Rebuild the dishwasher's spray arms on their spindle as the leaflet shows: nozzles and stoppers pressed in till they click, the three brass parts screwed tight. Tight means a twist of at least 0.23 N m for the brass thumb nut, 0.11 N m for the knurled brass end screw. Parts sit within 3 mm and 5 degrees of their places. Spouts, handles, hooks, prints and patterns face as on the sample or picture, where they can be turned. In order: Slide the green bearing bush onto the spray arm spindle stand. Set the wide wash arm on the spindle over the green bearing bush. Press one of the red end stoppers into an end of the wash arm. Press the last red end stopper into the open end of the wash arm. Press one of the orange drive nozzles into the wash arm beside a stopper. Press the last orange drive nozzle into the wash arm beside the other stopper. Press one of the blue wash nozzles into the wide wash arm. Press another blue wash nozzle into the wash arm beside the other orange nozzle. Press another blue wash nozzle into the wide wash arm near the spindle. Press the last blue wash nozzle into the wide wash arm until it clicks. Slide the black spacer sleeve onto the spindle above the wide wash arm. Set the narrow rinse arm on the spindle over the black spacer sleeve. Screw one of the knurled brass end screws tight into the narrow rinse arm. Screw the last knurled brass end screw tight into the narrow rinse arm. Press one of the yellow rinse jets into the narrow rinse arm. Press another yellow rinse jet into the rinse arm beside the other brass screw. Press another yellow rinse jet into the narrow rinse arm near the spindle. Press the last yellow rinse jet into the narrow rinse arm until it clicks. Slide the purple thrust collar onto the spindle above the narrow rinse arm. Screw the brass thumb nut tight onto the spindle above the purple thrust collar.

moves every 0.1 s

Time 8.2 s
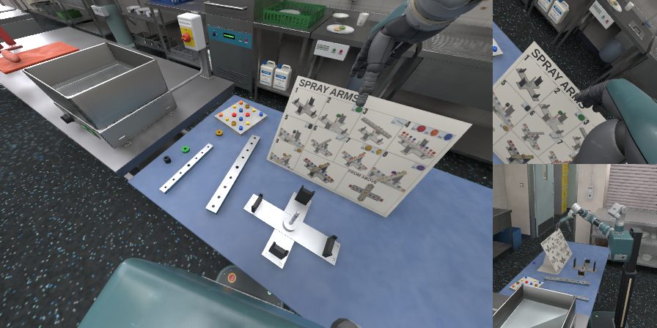C554 R557546331499600500530500595096t515488623i521606624m504606625r487607622l472604602e609528259 E518554

R498499499
R498497499
R499492499e501493499
R499484499e501485499
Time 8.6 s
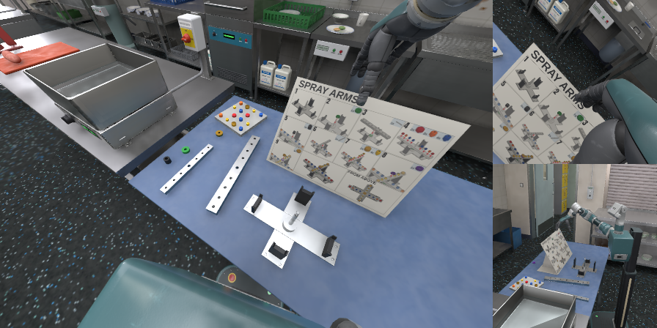C554 R557546331499600500530500595096t515488623i521606624m504606625r487607622l472604602e609529259 E518554

R498477499e501479499
R498472499e499477500
R498474499e500479500
R499478499e501480500
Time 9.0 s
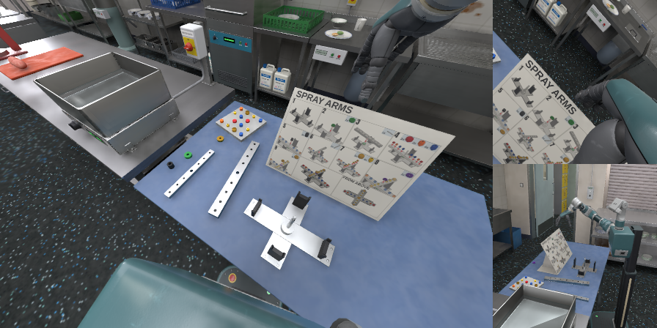C554 R557544331499600500530500595096t515488623i521606624m504606625r487607622l472604602e609528259 E518554

R499479500e501480499
R499479500e501480499
R498480499e501480499
R498479499e501480500
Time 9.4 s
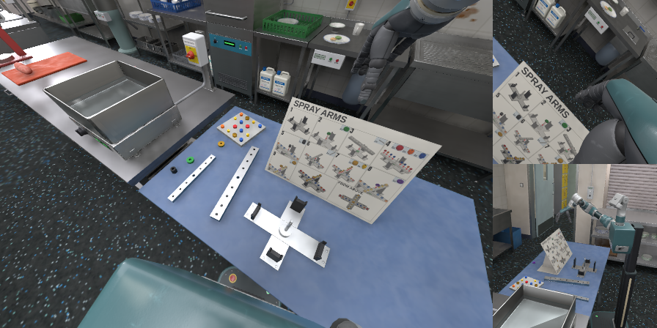C554 R557544331499600500530500595096t515488623i521606624m504606625r487607622l472604602e609529259 E518554

R498479499e501480499
R498483499e502482499
R498490499e502488499
hold
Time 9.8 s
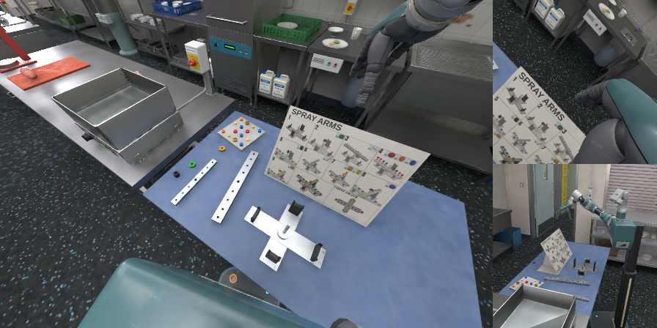C554 R557546331499600500530500595096t515488623i521606624m504606625r487607622l472604602e609529259 E518554

hold
hold
hold
R497500499
R492505500500501500500
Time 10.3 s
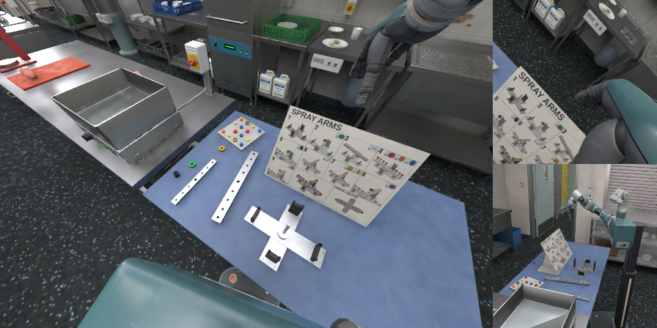C554 R556546331499600500530500595096t515488623i521606624m504606625r487607622l472604602e609528259 E518554

R485514502500503500500
R478527504500504499500
R472538505500505499500
R469545505500507500500
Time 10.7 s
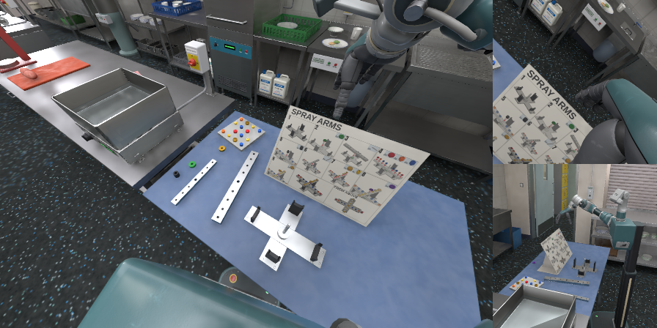C554 R549556333500600500535500593096t515488623i521606624m504606625r487607622l472604602e606530264 E518554

R468547505500507500500
R468547505500507500500
R468547505500507500500
R467548505500507499500
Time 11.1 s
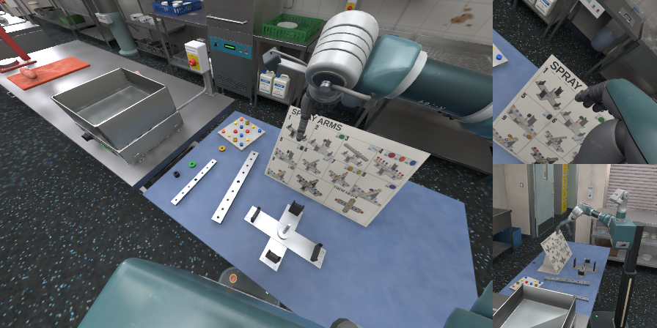C554 R536576335499600500545500589096t515488623i521606624m504606625r487607622l472604602e599536276 E518554

R467548505500507499500
R467547505500507500500
R467547505500507500500
R467547505500507500500
